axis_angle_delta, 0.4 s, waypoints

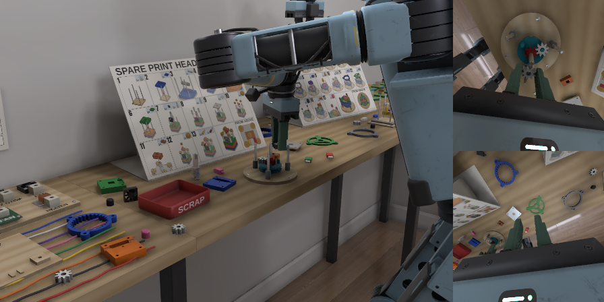R 401 -364 298, 1 0 -100, -57 -82 -1, 23. L 354 -13 81, 0 0 -100, 68 -73 0, 25. Base. Camera -1 1096 429, 39 -87 -30, -91 -41 0

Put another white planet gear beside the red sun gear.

right position: 0.0 0.0 0.0
left position: 0.0 0.0 -2.4; rotation: -0.07 -0.30 -0.95 0.4; gripper: 0.0
base: 0.0 0.0 0.0
